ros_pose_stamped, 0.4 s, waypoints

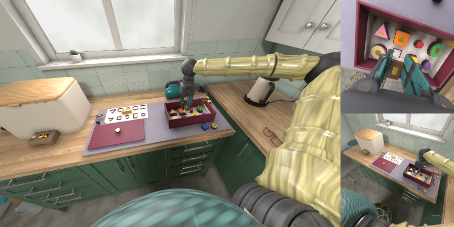R 634 -320 135, 0 0 -100, -13 -99 0, 30. Base. Head -20 42. Camera 129 -30 582, 69 -26 -67, -35 -94 0
pose: {position: {x: 0.6342, y: -0.3197, z: 0.1352}, orientation: {x: -0.998, y: 0.068, z: 0.000, w: 0.002}}
gripper: {position: 0.0295}
base: {forward: 0.0000, left: 0.0000, turn_left: 0.000}
head: {pan: -0.354, tilt: 0.736}

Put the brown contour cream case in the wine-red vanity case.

pose: {position: {x: 0.6338, y: -0.3193, z: 0.0842}, orientation: {x: -0.998, y: 0.068, z: 0.000, w: 0.002}}
gripper: {position: 0.0216}
base: {forward: 0.0000, left: 0.0001, turn_left: 0.000}
